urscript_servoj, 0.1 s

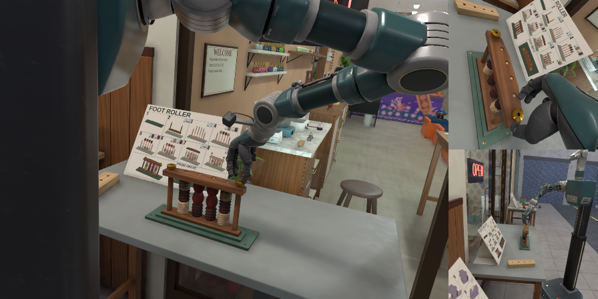R joints -14 82 -21 123 43 -33 29, 385 -281 189, -2 -1 -100, 92 39 -2, 42, tips 15 18 124, 24 75 126, 7 76 125, -10 40 66, -21 39 60. Torso joints 884. Base. Camera -457 -191 504, 96 -5 -28, -3 -100 9
servoj([-0.2476, 1.4332, -0.3714, 2.1532, 0.7558, -0.5720, 0.5147])
rq_move(143)
set_thumb([0.015, 0.018, 0.124])
set_index([0.024, 0.075, 0.126])
set_middle([0.007, 0.076, 0.125])
set_ring([-0.010, 0.040, 0.066])
set_little([-0.021, 0.039, 0.060])
set_torso([0.884])
set_base([0.000, 0.000, 0.0000])

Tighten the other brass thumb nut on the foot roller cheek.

servoj([-0.2491, 1.4341, -0.3722, 2.1485, 0.7591, -0.5658, 0.5144])
set_little([-0.021, 0.040, 0.059])
set_base([0.000, 0.000, -0.0002])
